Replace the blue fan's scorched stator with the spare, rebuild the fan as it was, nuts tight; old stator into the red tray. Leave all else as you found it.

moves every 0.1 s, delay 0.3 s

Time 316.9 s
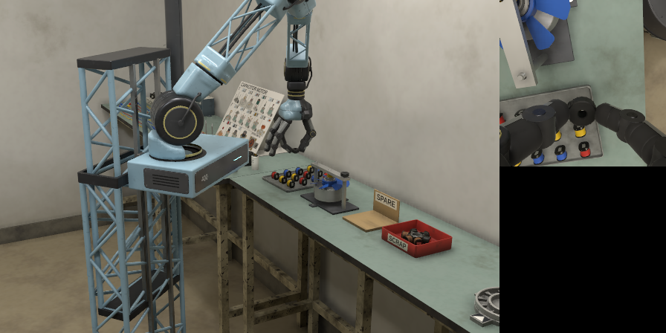C517 R540651793499600500406500467022t500476675i530595676m500521677r470595676e527505706

R524500501500459500500
R521500501500463500500
R518502501500470499500
R512507500500480499500
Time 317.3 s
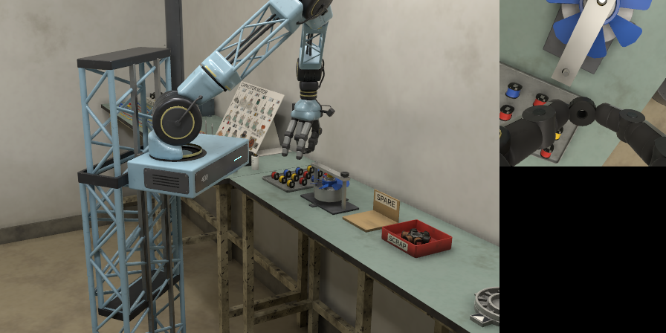C517 R551651793500600500443500418022t500476675i530595676m500521677r470595676e539514700

R505512501500490500500
R502511500500497500500
R500506500
hold
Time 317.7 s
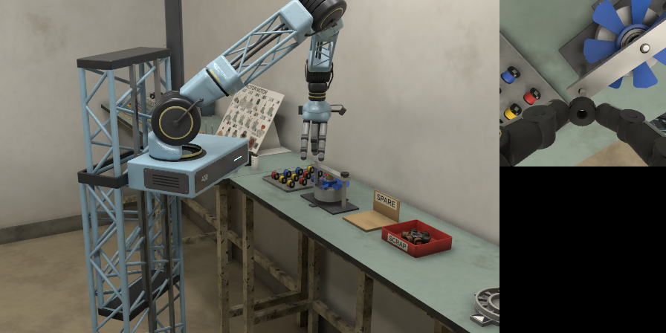C517 R557653794500600500478500402022t500476675i530595676m500521677r470595676e546522696

hold
hold
R500503499
R500506498
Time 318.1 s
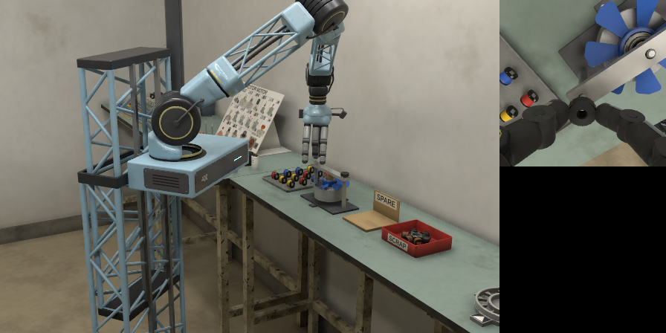C517 R558655794500600500479500402022t500476675i530595676m500521677r470595676e548524696

R500508498
R500508499
R500507499
R500507499
hold
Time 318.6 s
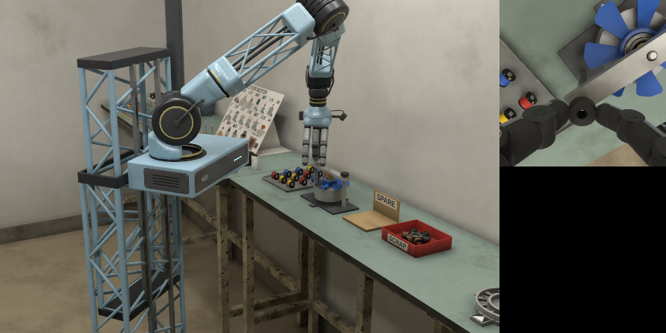C517 R558658793500600500479500402022t500476675i530595676m500521677r470595676e548525697

hold
R500502499500512500500
R500502500500526500500
R500501500500538500500
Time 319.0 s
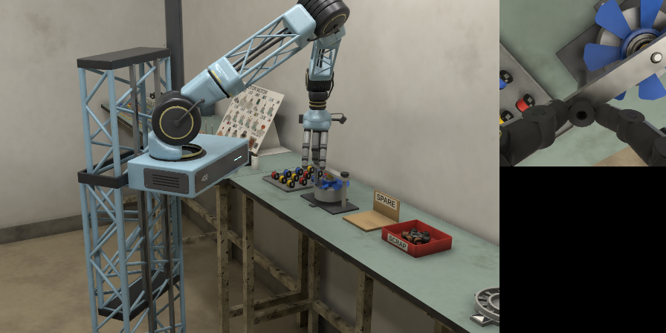C517 R558660793500600500479500402022t500475675i530595676m500521677r470595676e549526697

R500501500500545500500
R500501500501548500500t500510497i500499500m500485495r500499500
R500501500501548500500
R501501499500548500500
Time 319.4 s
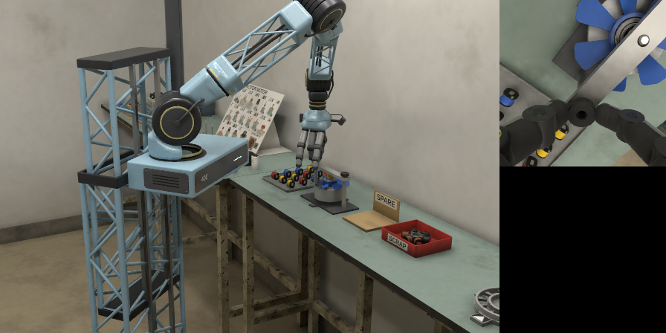C517 R558660793500600500449500414022t500475675i530595676m500521676r470595676e546523700

R501501500500549501500
R501501500500550500500
R501501500500551500500
R500501500500551500500
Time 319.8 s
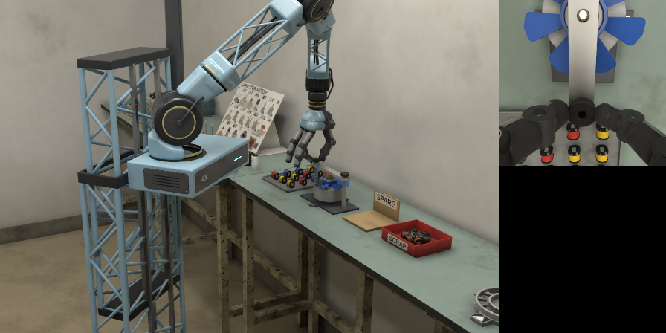C517 R558660793500600500406500467022t500475675i530594676m500521677r470594676e539516706

R501501499500551500500
R501500500500551500500
R501501500500552500500
R501501499500553500500
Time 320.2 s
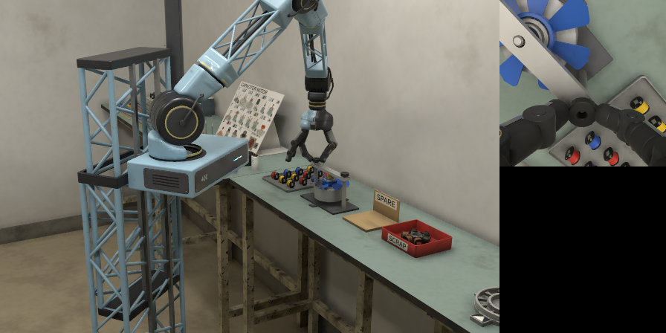C517 R557660793500600500408500539022t500476675i530594676m500521677r470594676e531511713

R500501499500552500500
R501501499500552500500
R501500499500552500500
R500501499500553500500
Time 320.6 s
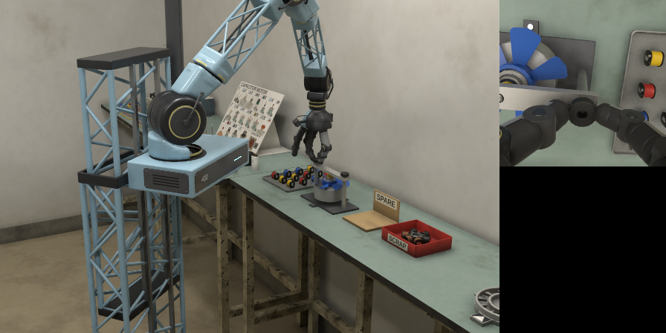C517 R558660793500600500460500592022t500476675i530594676m500521677r470594676e523507721

R500501499500553500500
R500500499500552500500
R500501500500551500500
R500501500500552500500
